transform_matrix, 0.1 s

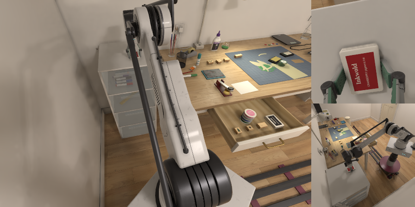R 775 -472 243, 0 0 -100, 57 82 0, 65. Base. Camera 32 141 780, 45 -50 -74, -75 -66 0
matrix: -0.820 0.572 0.003 0.775 0.572 0.820 -0.004 -0.472 -0.005 -0.002 -1.000 0.243; gripper: 0.065
base: 0.000 0.000 0.000

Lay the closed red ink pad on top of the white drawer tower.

matrix: -0.820 0.572 0.002 0.775 0.572 0.820 -0.004 -0.472 -0.004 -0.002 -1.000 0.242; gripper: 0.086
